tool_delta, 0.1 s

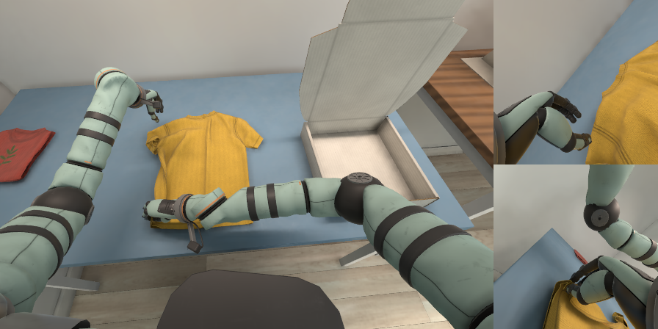R -243 545 197, -46 88 9, -87 -47 17, 0, tips 16 40 102, 19 52 106, 3 44 104. L -294 495 527, 0 100 0, -1 0 -100, 30, tips 12 -18 104, 18 -60 105, 3 -61 105. Base. Head 5 50. Camera 571, -1 83 55, 100 1 0

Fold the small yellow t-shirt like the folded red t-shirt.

R500500500t503531479i497471485m501490495 L500500500500500499501t500500500i500500500m500500500 B500500500 E501500
